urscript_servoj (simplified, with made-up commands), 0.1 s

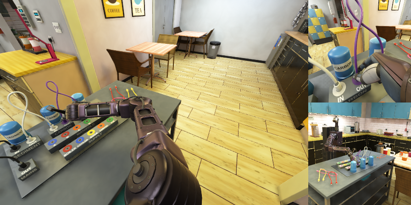R joints 49 66 -53 88 27 -53 121, 607 -432 66, 67 23 -70, 33 -94 1, 0, tips 16 34 104, 15 50 106, 5 37 53, -9 36 47, -18 35 43. Torso joints 631. Base. Head -78 37. Camera 67 -87 506, 16 -78 -60, -98 -20 0
servoj([0.8506, 1.1481, -0.9193, 1.5399, 0.4686, -0.9192, 2.1108])
rq_move(255)
set_thumb([0.016, 0.034, 0.104])
set_index([0.015, 0.050, 0.106])
set_middle([0.005, 0.037, 0.053])
set_ring([-0.009, 0.036, 0.047])
set_little([-0.018, 0.035, 0.043])
set_torso([0.631])
set_base([0.000, 0.000, 0.0000])
set_head([-1.3650, 0.6468])

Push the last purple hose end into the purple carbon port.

servoj([0.8520, 1.1409, -0.9261, 1.5287, 0.4862, -0.9241, 2.0951])
set_thumb([0.015, 0.055, 0.094])
set_index([0.017, 0.026, 0.095])
set_ring([-0.009, 0.036, 0.046])
set_base([0.000, 0.000, -0.0001])
